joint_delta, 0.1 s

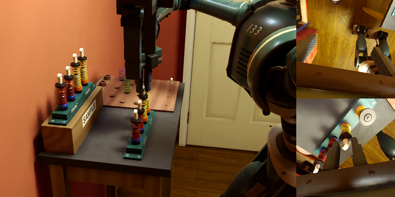R joints 102 29 -99 109 -82 84 -68, 405 -75 141, 1 0 -100, -55 -83 0, 23. L joints 1 121 31 104 130 -108 29, 316 366 388, 0 0 -100, 0 -100 0, 110. Torso joints 405. Base. Camera 218 835 547, 17 -89 -43, -98 -19 1

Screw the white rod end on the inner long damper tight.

R485502517499491511245500 B500500500
